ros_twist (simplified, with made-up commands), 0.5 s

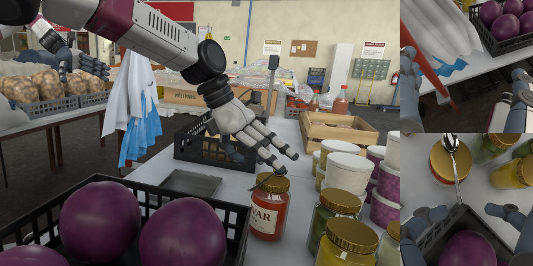R 688 -506 208, 44 -25 -86, 8 -95 31, 46, tips 0 -33 129, 23 98 133, 0 31 131, -23 102 129. L 407 58 338, 39 -80 -46, -92 -39 -11, 126, tips 0 76 145, 23 -74 147, 0 -74 147, -23 -74 147. Camera 348 -906 421, 45 85 -29, 89 -45 6

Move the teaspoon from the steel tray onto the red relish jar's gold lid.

right_twist: {linear: {x: -0.089, y: 0.009, z: 0.047}, angular: {x: -0.01, y: -0.20, z: 0.00}}
right_gripper: {position: 0.046}
right_thumb: {thumb_x: 0.000, thumb_y: 0.000, thumb_z: 0.000}
right_index: {index_x: 0.000, index_y: 0.002, index_z: -0.004}
right_middle: {middle_x: 0.000, middle_y: 0.000, middle_z: 0.000}
right_ring: {ring_x: 0.000, ring_y: 0.000, ring_z: 0.000}
left_twist: {linear: {x: 0.000, y: 0.000, z: 0.000}, angular: {x: 0.00, y: 0.00, z: 0.00}}
left_gripper: {position: 0.126}
left_thumb: {thumb_x: 0.000, thumb_y: 0.000, thumb_z: 0.000}
left_index: {index_x: 0.000, index_y: 0.000, index_z: 0.000}
left_middle: {middle_x: 0.000, middle_y: 0.000, middle_z: 0.000}
left_ring: {ring_x: 0.000, ring_y: 0.000, ring_z: 0.000}
